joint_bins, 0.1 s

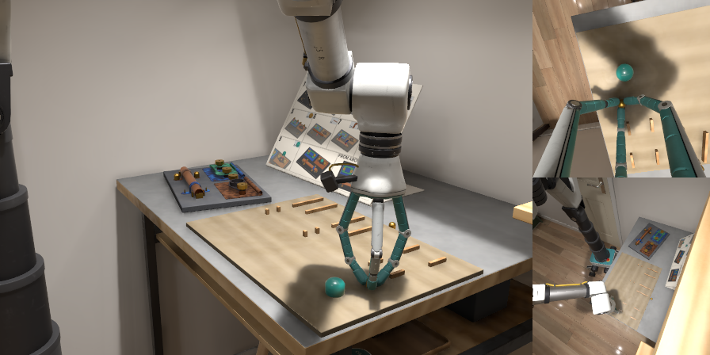R joints 68 88 -109 108 74 -53 -9, 351 -561 22, 0 0 -100, 82 57 0, 9, tips 0 -10 198, 10 6 199, -9 5 199. Torso joints 478. Base. Camera -274 -927 406, 69 66 -29, 69 -73 -1

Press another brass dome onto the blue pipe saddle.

129 130 129 130 129 125 126 0 128 128 128 128 128 128 128 128 128 128 128 128 128
